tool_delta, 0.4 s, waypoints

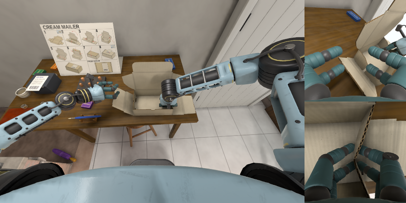R 90 563 340, 9 95 29, 100 -9 -3, 0, tips 19 -7 131, 19 8 125, -19 10 126, -19 -4 125. L -182 453 371, 70 35 62, 71 -36 -61, 40, tips 19 28 113, 19 -28 112, -19 -27 112, -19 28 113. Base. Head 0 58. Camera 581, 0 85 53, 100 0 0

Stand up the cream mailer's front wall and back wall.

R497500509500501500500t500507497i500490495m500486495r500507497 L444464473504451450501t500500500i500500500m500500500r500500500 B500500500 E500499
